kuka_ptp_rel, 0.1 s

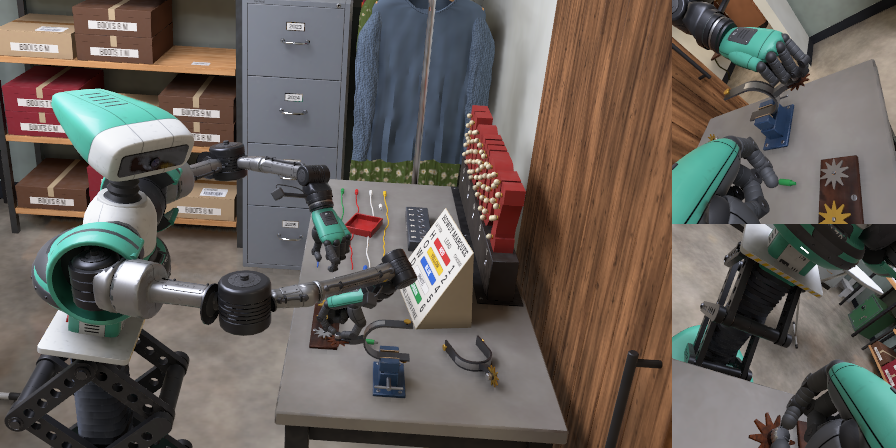R joints 100 22 -93 55 129 -109 -116, 511 -112 112, -5 4 -100, -90 43 6, 3, tips 19 34 107, 18 59 108, 6 45 63, -10 43 56, -22 42 51. L joints 91 60 -74 111 100 -63 -14, 481 124 150, 1 -3 -100, -45 89 -3, 30, tips 16 -16 107, 16 -78 107, 6 -44 75, -10 -40 66, -22 -39 60. Torso joints 236. Base. Camera 438 -1522 1033, 4 91 -42, 100 -2 5

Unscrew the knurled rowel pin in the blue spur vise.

R: GRIP(5.3)
L: GRIP(30.1)
